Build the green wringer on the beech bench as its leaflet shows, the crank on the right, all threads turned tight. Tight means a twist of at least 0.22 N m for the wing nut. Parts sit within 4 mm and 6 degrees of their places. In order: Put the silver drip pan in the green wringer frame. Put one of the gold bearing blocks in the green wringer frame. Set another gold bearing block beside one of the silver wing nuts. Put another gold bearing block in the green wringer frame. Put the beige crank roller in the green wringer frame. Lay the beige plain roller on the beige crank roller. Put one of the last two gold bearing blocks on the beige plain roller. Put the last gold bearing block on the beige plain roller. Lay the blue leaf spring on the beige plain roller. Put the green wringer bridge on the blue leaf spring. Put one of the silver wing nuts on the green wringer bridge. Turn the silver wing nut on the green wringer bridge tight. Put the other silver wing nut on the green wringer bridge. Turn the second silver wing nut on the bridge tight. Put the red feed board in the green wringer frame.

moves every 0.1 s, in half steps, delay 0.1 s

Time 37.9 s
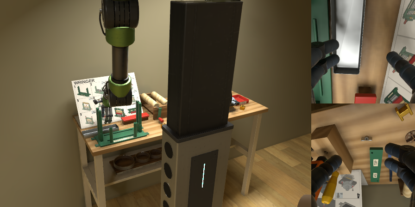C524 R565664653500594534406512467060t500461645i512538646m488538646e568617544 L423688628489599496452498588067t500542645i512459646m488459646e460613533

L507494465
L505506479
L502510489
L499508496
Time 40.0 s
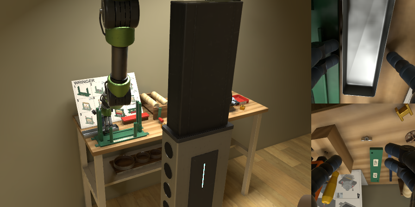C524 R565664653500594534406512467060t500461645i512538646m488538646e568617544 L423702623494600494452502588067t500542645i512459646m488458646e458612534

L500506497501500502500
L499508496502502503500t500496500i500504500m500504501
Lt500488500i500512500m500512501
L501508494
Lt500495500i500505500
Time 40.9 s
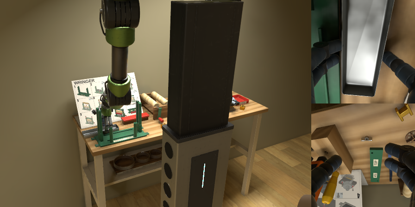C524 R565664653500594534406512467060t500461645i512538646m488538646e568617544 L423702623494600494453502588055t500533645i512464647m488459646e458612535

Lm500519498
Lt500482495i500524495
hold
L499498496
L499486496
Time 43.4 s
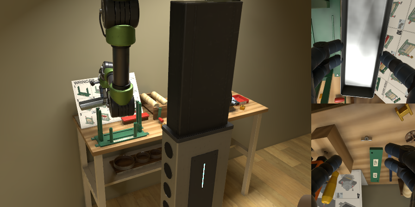C524 R564664653500594534406512467060t500461645i512538646m488538646e568617544 L424649621486598516453479586050t500531645i512465647m488464646e464617516

L576418448496500501500
L593448434490500500500
L602472429486500498500
L607490426480500497500
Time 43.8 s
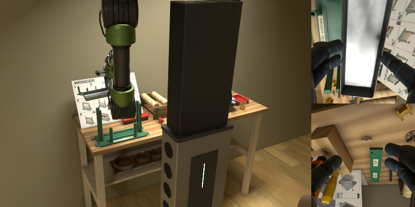C524 R565664653500594534406512467060t500461645i512538646m488538646e568617544 L437636613485598515453480586050t500531645i512465647m488464646e467617509

L609498425478500496500
L605506427475500496500t500481495m500513499
L599516432477500495500
L578534447478500496500
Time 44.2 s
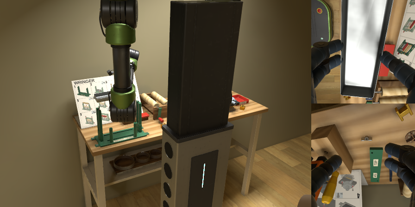C524 R565664653500594534406512467060t500461645i512538646m488538646e568617544 L455636601487599503453491588050t500531645i512465647m488464646e467618504

L552550466482500496500
L528554480486500498500
L510546490
L504532495
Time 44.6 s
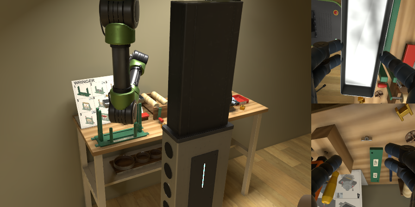C524 R565664653500594534406512467060t500461645i512538646m488538646e568617544 L463644595489599493453501588050t500531645i512465647m488464646e467618503

L500522497
hold
hold
hold
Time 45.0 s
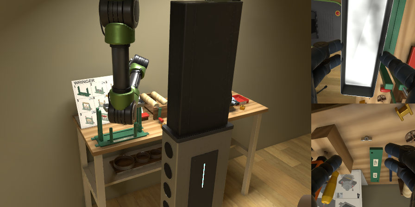C524 R564664653500594534406512467060t500461645i512538646m488538646e568617544 L463648595489599493453502588050t500531645i512465647m488464646e467617502

hold
L492500516499500498500
L480502534
L471502553499498496500
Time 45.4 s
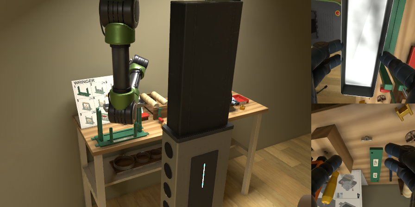C524 R565664653500594534406512467060t500461645i512538646m488538646e568617544 L462648597490599492453502588050t500531645i512465647m488464646e467618504

L465504562
L465502562500498497500
L468504558500498497500
L474504546
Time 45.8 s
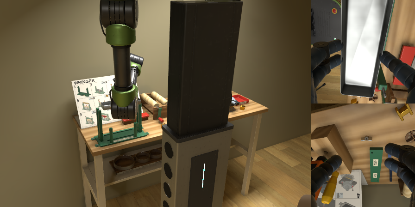C524 R564664653500594534406512467060t500461645i512538646m488538646e568617544 L457649608492599491452504588050t500531645i512465647m488464646e467617514

L478504535500498497500
L486504522
L491506511
L497510502
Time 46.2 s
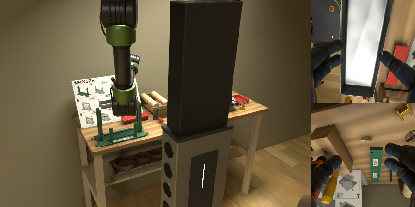C524 R565664653500594534406512467060t500461645i512538646m488538646e568617544 L454650613494599491451505587050t500531645i512465647m488464646e467617519

L500512500
L500514497
L500514497
L500514497
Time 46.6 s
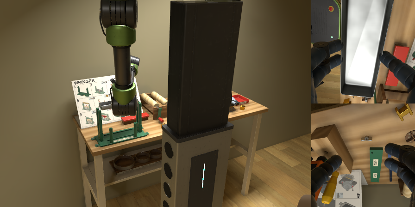C524 R565664653500594534406512467060t500461645i512538646m488538646e568617544 L454653613494599491451504587050t500531645i512465647m488464646e467617518

L500514497
hold
L500504497
hold
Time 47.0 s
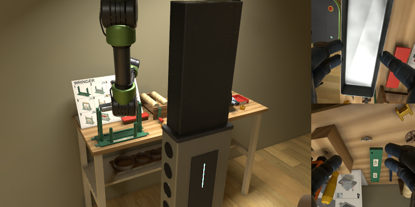C524 R565664653500594534406512467060t500461645i512538646m488538646e568617544 L454655613494599491451505587050t500531645i512465647m488464646e467617518

hold
hold
L500512497
L499528498
L499550498
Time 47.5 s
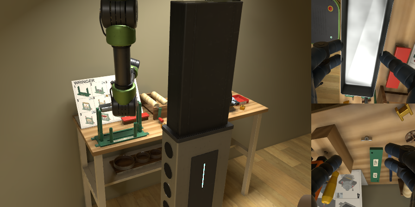C524 R565664653500594534406512467060t500461645i512538646m488538646e568617544 L454657613494599491451504587050t500531645i512465647m488464646e467617518

L499568498
L500588497
L500602497
L500612497
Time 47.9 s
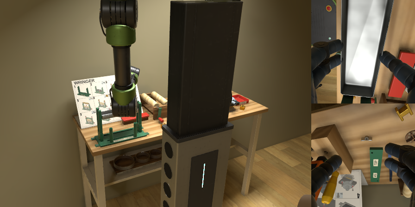C524 R565664653500594534406512467060t500461645i512538646m488538646e568617544 L453671613494599491451505587050t500531645i512465647m488464646e467617516

L500614497
L502610499
L502600499
L499584498
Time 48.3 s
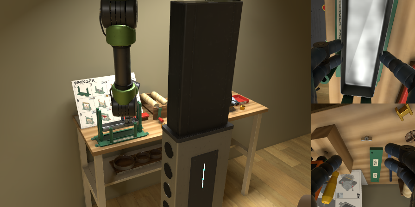C524 R565664653500594534406512467060t500461645i512538646m488538646e568617544 L453689613494599491451505587050t500531645i512465647m488464646e467617518

L500566497
L499544498
L500526497
L500512497
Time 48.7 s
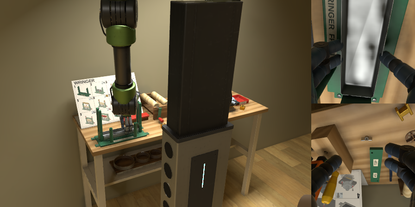C524 R565664653500594534406512467060t500461645i512538646m488538646e568617544 L453699613494599491451505587050t500531645i512465647m488464646e467616520

hold
hold
hold
Lt500486497i500517496m500510498
Lt500495499i500506499m500503500
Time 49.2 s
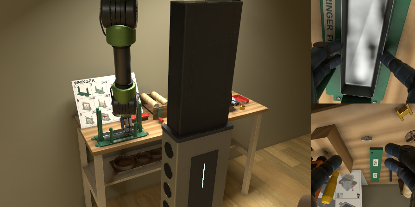C524 R565664653500594534406512467060t500461645i512538646m488538646e568617544 L453700613494599491451504587050t500532645i512465647m488464646e467616520

Lt500501500i500499500m500499500
Lt500502500i500498500m500498500
Lt500503500i500497500m500497500
Lt500503500i500496500m500496500
Lt500509500i500494500m500494500
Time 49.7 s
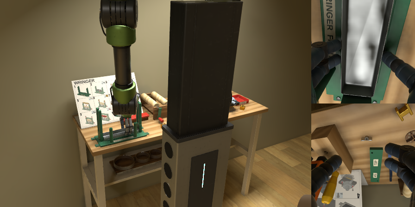C524 R565664653500594534406512467060t500461645i512538646m488538646e568617544 L453700613494599491451504587057t500535645i512461647m488461646e467616520

Li500497500m500497500
Lt500506500
hold
R500494497
R500478497 L500492497
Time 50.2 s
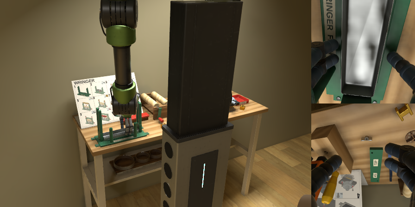C524 R565664653500594534406512467060t500461645i512538646m488538646e568617544 L453700613494599491451504587068t500543645i512458647m488458646e467616520

R500456497503502500500 L500482497
R500430497 L500466497
R500410497504504502500 L499450498
R500404497504504502500 L499430498
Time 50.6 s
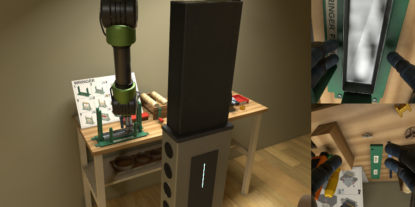C524 R565656653500594535406512468060t500461645i512538646m488538646e568617545 L453696613494599492451504587068t500543645i512458647m488458646e467617519

R500408497504504502500 L500412497
R500424497 L500396497
R500442497 L504388492501502502500t500495500i500504499m500504500
R500464497 L513392473507502503500t500488500i500512499m500512500
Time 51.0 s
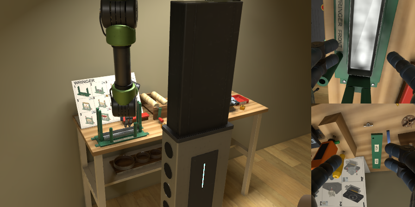C524 R565641653499593537405511470060t500461645i512538646m488538646e567617547 L453681613494599492451504587068t500543645i512458647m488458646e467617516

R500482497500502500500 L526404447512500506500i500512500m500512500
L537418422520500510500t500497500i500502500m500503500
L544428410525500514500t500490498i500507499m500507499
L543440413527500513500t500498500i500502500m500502500
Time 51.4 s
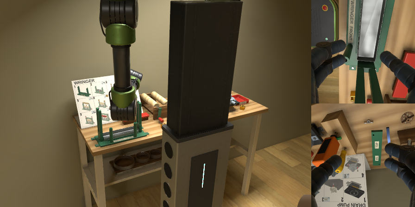C524 R565638653500593537405511471060t500461645i512538646m488538646e567617548 L458666605489599500452495587049t500533645i512467646m488467647e467617501

L537450422524500513500t500491499i500508499m500508499
L530462439519500509500t500502501i500500501m500501500
R500500500 L522472455512500506500
L513484473
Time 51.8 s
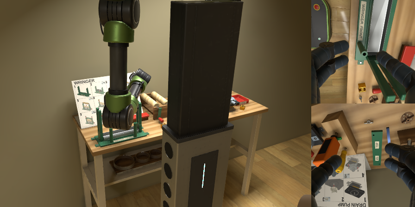C524 R565638653500593537405511471060t500461645i512538646m488538646e567617548 L464657593483598513453480586039t500528645i512472646m488472646e463615486

Li500499500
L503498493
hold
hold
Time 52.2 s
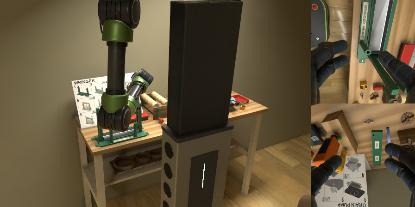C524 R565638653500593537405511471060t500461645i512538646m488538646e567617548 L465656591482597515453478585042t500530645i512471647m488471646e462615484

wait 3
R502498496
hold
hold
R500498497
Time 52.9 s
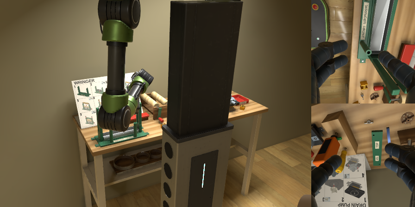C524 R565638653500593537405511471060t500461645i512538646m488538646e567617548 L465656591482597514453478585042t500530645i512471647m488471646e462615485

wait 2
B500498500
B500493500
B500486500
B500479500
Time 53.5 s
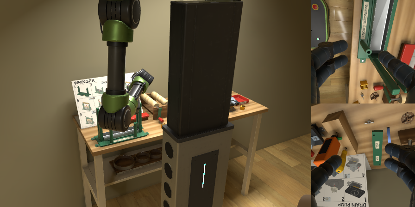C524 R566638653500593537405512471060t500461645i512538646m488538646e570617549 L466656591482597515453478585042t500530645i512471647m488471646e464615486

B500471501
B500464501
B499458501
B499453501
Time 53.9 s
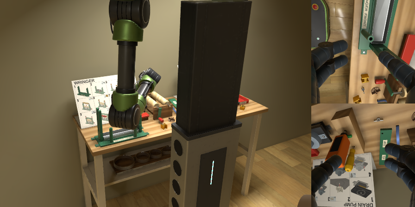C524 R578638660500593537405511471060t500461645i512538646m488538646e582617556 L478656597482597515453478585042t500530645i512471647m488471646e477615493

B500448501
B500444501
B499440501
B499437501
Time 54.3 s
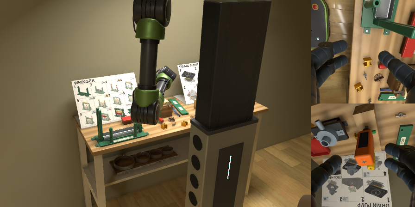C524 R598638670500593537405511471060t500461645i512538646m488538646e604617567 L498656608482597514452478585042t500530645i512471647m488471646e499615503

B500435501
B500434501
B499433501
B499434501
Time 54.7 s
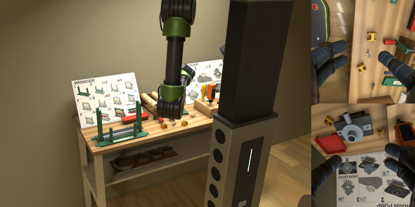C524 R622638684499593537405511470060t500461645i512538646m488538646e629617580 L523656621482597514452478585042t500530645i512471647m488471646e524615516

B500435501
B500437501
B499440501
B499444501
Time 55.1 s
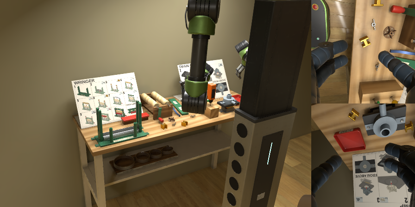C524 R647638697499593537405511470060t500461645i512538646m488538646e653617593 L548656634482597514452478585042t500530645i512471647m488471646e548615529

B500448501
B500453501
B500459501
B500466501
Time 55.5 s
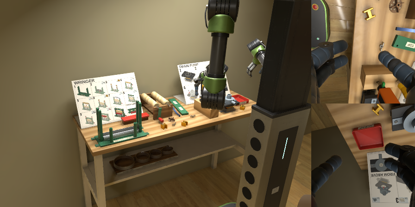C524 R666638707499593537405511470060t500461645i512538646m488538646e671617603 L567656644481597514452478585042t500530645i512471647m488471646e566615538

B500472501
B500479500
B500486500
hold
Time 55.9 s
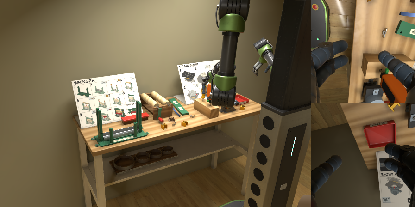C524 R675638713499593537405511470060t500461645i512538646m488538646e679617608 L576656649481597514451478585042t500530645i512471647m488471646e575615543

hold
hold
hold
hold
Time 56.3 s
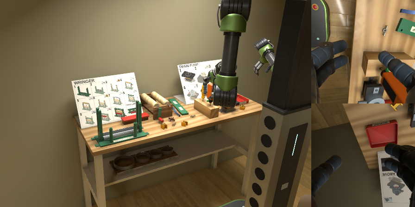C524 R675638713499593537405511470060t500461645i512538646m488538646e679617608 L576656649482597514451478585042t500530645i512471647m488471646e575615543

hold
L496508498502488496500
L487518495503472491500
L474530491507456485500
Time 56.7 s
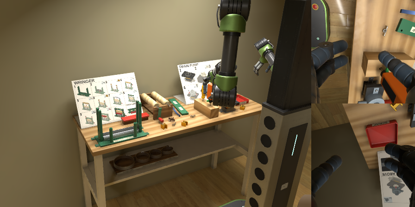C524 R676638713499593537405511470060t500461645i512538646m488538646e679617608 L576657649482597514448479583042t500530645i512471647m488471646e575615543

L469536490509442482500
L468542488512432479500
L468542488517426479500
L469544487520422479500
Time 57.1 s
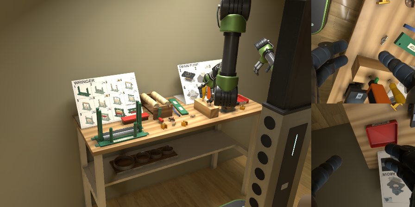C524 R675638713499593537405511470060t500461645i512538646m488538646e679617608 L571663647489598515422482560042t500530645i512471647m488471646e577615544

L469542487522422482500
L469540487523422484500
L469540487525422487500
L469540487526420489500
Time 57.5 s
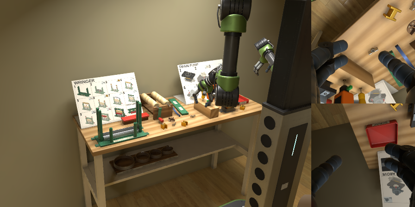C524 R675638713499593537405511470060t500461645i512538646m488538646e679617608 L566670646491597523402487517043t500530645i512471647m488471646e578616545

L472540488527420493500
L473540489529420497500
L473542489529420500500
L470542489529422504500
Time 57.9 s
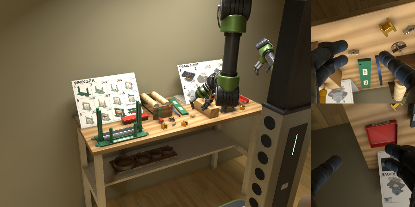C524 R675638713499593537405511470060t500461645i512538646m488538646e679617608 L561677644482593532405492470043t500530645i512471647m488471646e578616547

L470544489529422507500
L469548490526422509500
L468550493524426510500
L471544496518446509500
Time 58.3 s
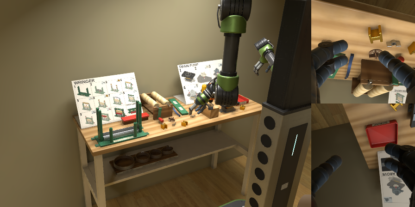C524 R675638713499593537405511470060t500461645i512538646m488538646e679617608 L555685643463586535428497430043t500530645i512471647m488471646e579617554

L476536497509468506500
L483526500
L488516501
L496508501
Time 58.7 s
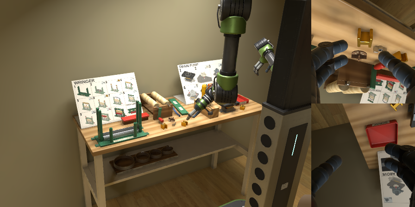C524 R675638713499593537405511470060t500461645i512538646m488538646e679617608 L551691643454583531443499418043t500530645i512471647m488471646e579617558

hold
hold
hold
L494510502503498501500
L486520505503494501500
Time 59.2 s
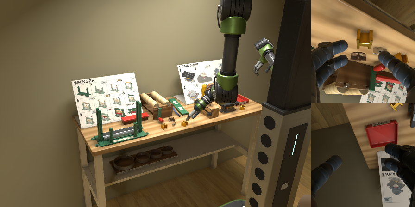C524 R675638713499593537405511470060t500461645i512538646m488538646e679617608 L551692643454583531443499418043t500530645i512471647m488471646e580617559

L480534509
L474542515
L474544515500498500500
L476542514
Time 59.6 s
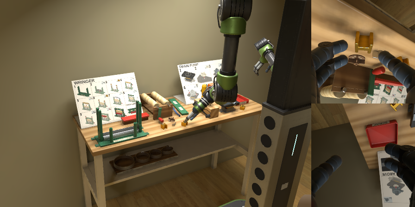C524 R675638713499593537405511470060t500461645i512538646m488538646e679617608 L547698645453583531445500416043t500530645i512471647m488471646e580618564

L482532510
L487522506
hold
L497504499
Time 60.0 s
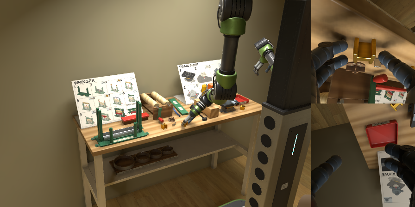C524 R675638713499593537405511470060t500461645i512538646m488538646e679617608 L544703647453583531446500416042t500530645i512471646m488471646e580617568

hold
L499502498
hold
hold
Lt500492500i500507500m500507500
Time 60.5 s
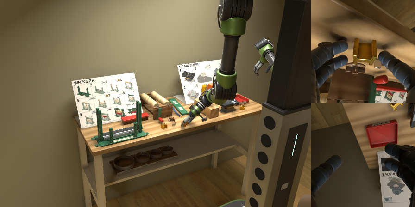C524 R675638713499593537405511470060t500461645i512538646m488538646e679617608 L544703647453583531446501416042t500530645i512471646m488471646e580617568

Lt500489500i500511500m500511500
Lt500488500m500511500
Lt500500501i500507500m500502500
Lt500498499i500499500m500500499
